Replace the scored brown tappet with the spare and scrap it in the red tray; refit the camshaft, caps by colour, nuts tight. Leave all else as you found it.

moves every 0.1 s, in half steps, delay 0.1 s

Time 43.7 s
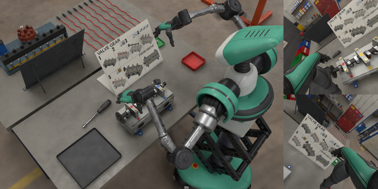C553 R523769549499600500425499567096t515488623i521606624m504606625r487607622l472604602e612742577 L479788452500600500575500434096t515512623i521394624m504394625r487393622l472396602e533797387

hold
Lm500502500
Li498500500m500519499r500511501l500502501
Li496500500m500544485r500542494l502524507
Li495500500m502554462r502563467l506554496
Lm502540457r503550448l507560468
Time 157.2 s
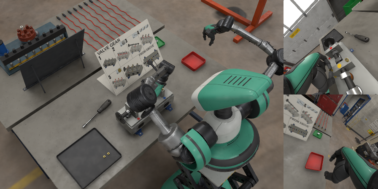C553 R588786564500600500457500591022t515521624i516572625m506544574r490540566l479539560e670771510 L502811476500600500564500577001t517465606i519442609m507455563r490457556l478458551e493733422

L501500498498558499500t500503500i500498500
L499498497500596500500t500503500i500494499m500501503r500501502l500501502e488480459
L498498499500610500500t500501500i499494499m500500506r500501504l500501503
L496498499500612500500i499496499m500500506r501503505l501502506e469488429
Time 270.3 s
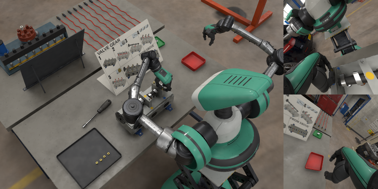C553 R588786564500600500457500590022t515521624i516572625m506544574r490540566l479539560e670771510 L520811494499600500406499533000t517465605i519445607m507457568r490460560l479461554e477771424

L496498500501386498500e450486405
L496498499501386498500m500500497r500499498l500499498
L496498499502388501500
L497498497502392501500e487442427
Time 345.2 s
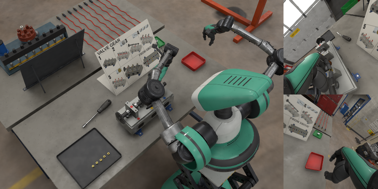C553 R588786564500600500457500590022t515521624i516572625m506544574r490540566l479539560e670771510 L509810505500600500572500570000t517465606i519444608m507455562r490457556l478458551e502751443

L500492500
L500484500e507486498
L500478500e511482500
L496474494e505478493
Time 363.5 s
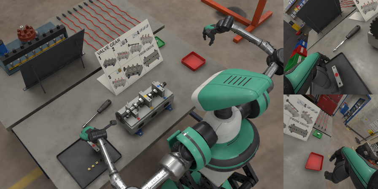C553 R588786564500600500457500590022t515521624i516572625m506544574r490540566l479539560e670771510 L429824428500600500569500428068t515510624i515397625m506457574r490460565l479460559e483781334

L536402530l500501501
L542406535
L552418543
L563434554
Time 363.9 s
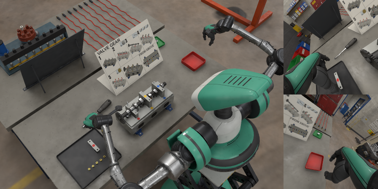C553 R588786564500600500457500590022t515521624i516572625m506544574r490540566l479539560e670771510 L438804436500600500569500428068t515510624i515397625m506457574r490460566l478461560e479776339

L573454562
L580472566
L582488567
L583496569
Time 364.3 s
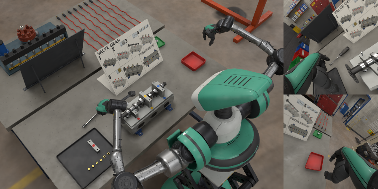C553 R588786564500600500457500590022t515521624i516572625m506544574r490540566l479539560e670771510 L453797448500600500569500428068t515510624i515397625m506457574r490460566l478461560e475771346

L583500569e476456564
L583500569e479452567
L584498568
L584498568
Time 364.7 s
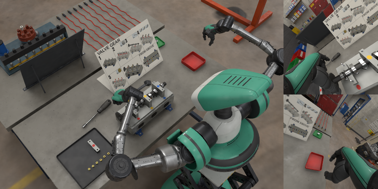C553 R588786564500600500457500591022t515521624i516572625m506544574r490540566l479539560e670771510 L473797464500600500569500428068t515510624i515397625m506457574r490460566l478461560e469759364

L580500566
L577502563e501458588
L567504555
L555508546
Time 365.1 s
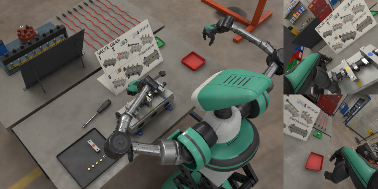C553 R588786564500600500457500590022t515521624i516572625m506544574r490540566l479539560e670771510 L490798478500600499569500428068t515510624i515397625m506457574r490460566l478461560e469750383

L539520532
L523528517
L508522507
L502510501
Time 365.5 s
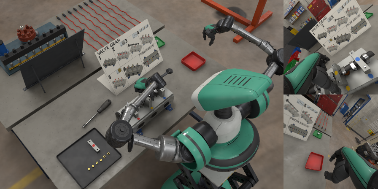C553 R588786564500600500457500590022t515521624i516572625m506544574r490540566l479539560e670771510 L496802483500600500569500428068t515510624i515397625m506457574r490460566l478461560e469750390

L501504498
hold
hold
hold
L498516499
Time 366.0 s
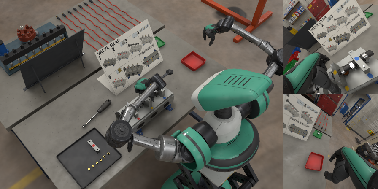C553 R588786564500600500457500590022t515521624i516572625m506544574r490540566l479539560e670771510 L496803483500600500569500427068t515510624i515397625m506457574r490460566l478461560e469750390

L499534497
L501538498e497510503
L500528500e497504501
L500514500e498502499
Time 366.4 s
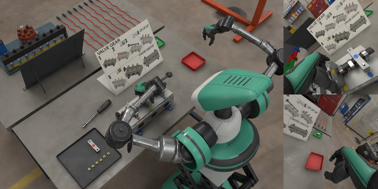C553 R588786564500600500457500590022t515521624i516572625m506544574r490540566l479539560e670771510 L495809482500600500569500427068t515510624i515397625m506457574r490460566l478461560e468752391

hold
hold
Lt501495501i500503501
Lt501493501i500505501
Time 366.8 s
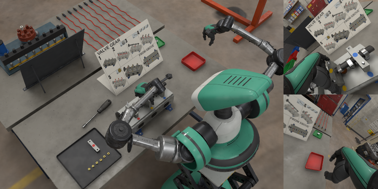C553 R588786564500600500457500590022t515521624i516572625m506544574r490540566l479539560e670771510 L495810482500600500569500427068t515510624i515397625m506457574r490460566l478461560e468753391

Lt500494500
Lt500496500i500504500
Lt500496500i500504500
Lt500495500i500504500
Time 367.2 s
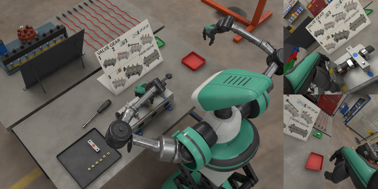C553 R588786564500600500457500590022t515521624i516572625m506544574r490540566l479539560e670771510 L495810482500600500569500427057t515502624i515404626m506457574r490460566l478461560e468752391

Lt500499500i499500500
Lt500495501i500505501r500500499l500500499
Lt500489501i500512501m500500497r500500497l501500497
Lt500485501i501516501
Lm500500497r500500497l501499497
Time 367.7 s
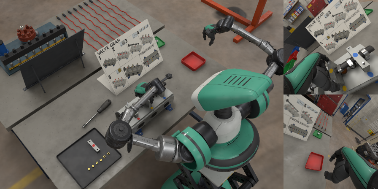C553 R588786564500600500457500590022t515521624i516572625m506544574r490540566l479539560e670771510 L495810482500600500569500427054t515500625i515406626m506457571r490460564l479461558e468753391

Lt500484500m500500497r500500497l501500497
Lm500500497r500500497l501500498
Lm500500497r500500497l500500498
hold
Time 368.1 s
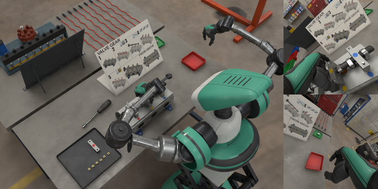C553 R588786564500600500457500590022t515521624i516572625m506544574r490540566l479539560e670771510 L495810482500600500569500427053t515500624i515406626m506457568r490460560l479461555e468753391

Lt501485501m500500497r500499497l500500498
L500492500
L500486500i500515501m500500497l500499498
L500478500
L500472500m500499498r499499499
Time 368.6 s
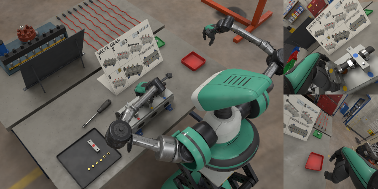C553 R588786564500600500457500590022t515521624i516572625m506544574r490540566l479539560e670771510 L495809482500600500569500427053t515500625i515406626m506457564r490460557l479460552e468752391

L500466500
L501462498m500498499r500499499l500499499
L497462497
L492462493
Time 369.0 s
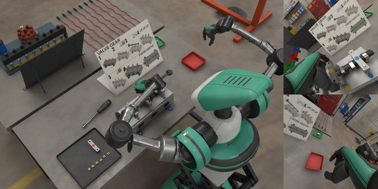C553 R588786564500600500457500590022t515521624i516572625m506544574r490540566l479539560e670771510 L495801482500600500569500427054t515500625i515406626m506455563r490459556l478459551e469750389

L472470477r499498499e500496461
L452478458e496510437
L434486443e494526419
L424492435e496538409
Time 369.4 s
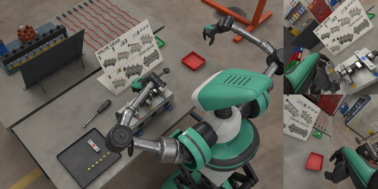C553 R588786565500600500457500590022t515521624i516572625m506544574r490540566l479539560e670771510 L488796476500600500569500427054t515500625i515406626m506454562r490457556l478459551e468752377

L419498431e503540405
L419500431500500500500
L420498434
L420498434
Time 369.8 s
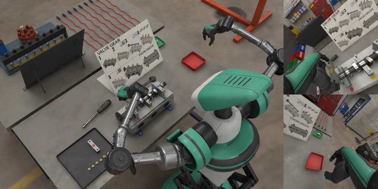C553 R588786564500600500457500590022t515521624i516572625m506544574r490540566l479539560e670771510 L472795463500600501569500427054t515500625i515406626m506454562r489457556l478458551e469759362

L420500434
L419500431
L419506431
L420514434
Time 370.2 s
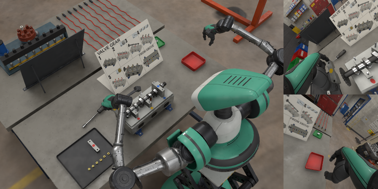C553 R588786564500600500457500590022t515521624i516572625m506544574r490540566l479539560e670771510 L452795447500600500569500427054t515500625i515406626m506454562r489457556l478458551e475771345

L425526438
L429542439t499485500i501515501
L435558446
L441570452e524528475
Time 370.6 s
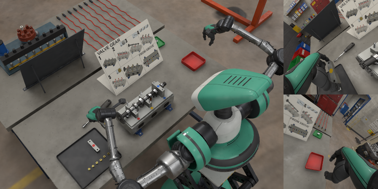C553 R588786564500600500457500590022t515521624i516572625m506544574r490540566l479539560e670771510 L436803434500600500569500427054t515500624i515406626m506454562r489457556l478458551e480777337

L450578458e520526480
L453582461e518520481
L456582462e516516485
L462580464e511510489
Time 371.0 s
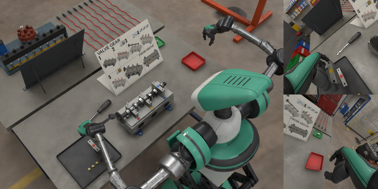C553 R588786564500600500457500590022t515521624i516572625m506544574r490540566l479539560e670771510 L426818426500600500569500427054t514500624i515406626m506454562r489457556l478458551e483780334

L469570474t502485501
L475564480
L485554488502498501500
L494544493
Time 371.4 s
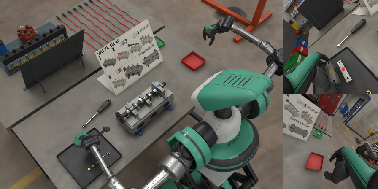C553 R588786564500600500457500590022t515521624i516572625m506544574r490540566l479539560e670771510 L418835419500600500569500427054t515500624i515406626m506454562r489457556l478458551e484782333

L499526497
L500510500
hold
hold
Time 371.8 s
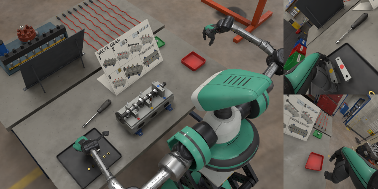C553 R588786564500600500457500590022t515521624i516572625m506544574r490540566l479539560e670771510 L418840419500600500569500428054t515500624i515406626m506454562r489457556l478458551e484782333

hold
L500506500
L500514500
L500514500
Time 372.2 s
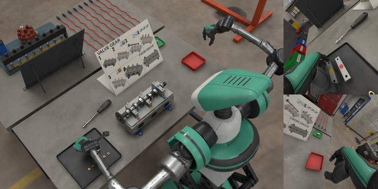C553 R588786564500600500457500590022t515521624i516572625m506544574r490540566l479539560e670771510 L418842419500600500569500428054t515500624i515406626m506454562r489457556l478458551e484781333

L500508500t500489501i500511501
Lt500496500i500504500
L502500501500502500500t500501500i500499500
Lt500501500i500499500
